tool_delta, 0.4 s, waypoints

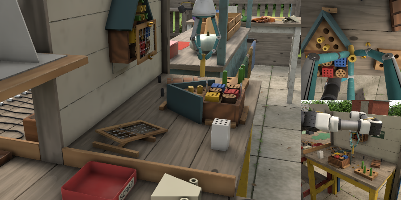R 187 276 1245, 0 100 0, 74 0 67, 13, tips 0 -10 199, 13 8 199, -12 7 199. Base. Camera 1310, -1 34 94, 100 2 0

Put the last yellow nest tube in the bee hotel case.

R480425526501500505487t500512496i483489493m518490493 B500500500
